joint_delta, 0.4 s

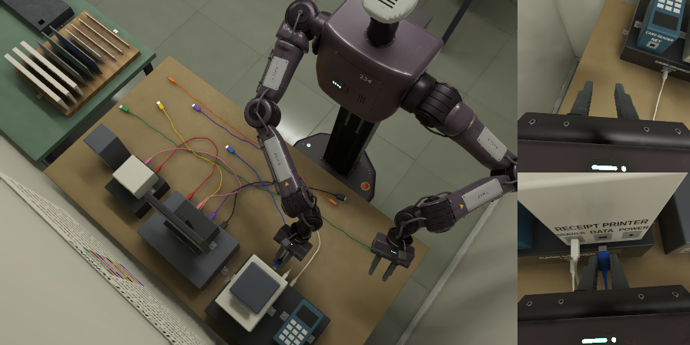R joints 65 -8 -83 56 -48 -57 -54, 615 136 120, 64 0 -77, 0 -100 0, 17. L joints -22 67 22 128 -64 -42 -64, 470 391 222, 63 16 -76, 25 -97 0, 32. Torso joints 846. Base. Camera 807 233 1475, -27 -24 -93, -64 77 -1

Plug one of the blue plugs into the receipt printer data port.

R499503500505498499502483 B500500500
